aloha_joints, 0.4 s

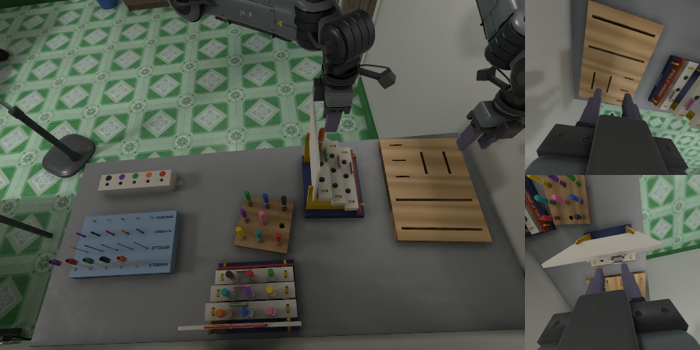R joints -12 25 -55 124 27 -97 125, 210 -88 322, 1 -1 -100, -100 6 -2, 32. L joints -29 0 -1 114 10 -85 -10, 260 250 253, 0 0 -100, 0 -100 0, 39. Torso joints 754. Base. Camera 617 -210 838, -47 -7 -88, 3 99 -10
[-0.503, -0.006, -0.024, 1.985, 0.182, -1.482, -0.166, 0.42, -0.210, 0.442, -0.953, 2.156, 0.475, -1.689, 2.174, 0.34, 0.754, 0.000, 0.000, 0.000]

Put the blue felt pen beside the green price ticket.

[-0.503, -0.008, -0.023, 1.981, 0.182, -1.478, -0.167, 0.42, -0.275, 0.452, -0.748, 2.209, 0.473, -1.723, 2.003, 0.34, 0.755, 0.000, 0.000, 0.000]
